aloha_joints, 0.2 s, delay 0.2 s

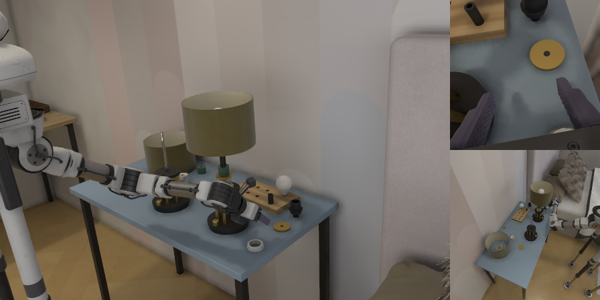R joints -5 54 83 91 -9 -91 98, 774 -352 66, 71 4 -70, 6 -100 0, 72. Torso joints 670. Base. Camera -189 -1216 802, 65 67 -35, 69 -72 -8
[-0.092, 0.951, 1.456, 1.596, -0.161, -1.587, 1.703, 0.65, 0.670, 0.000, 0.000, 0.000]

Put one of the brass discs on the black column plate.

[0.116, 1.026, 1.353, 1.172, -0.207, -1.361, 1.719, 0.65, 0.670, 0.000, 0.000, 0.000]
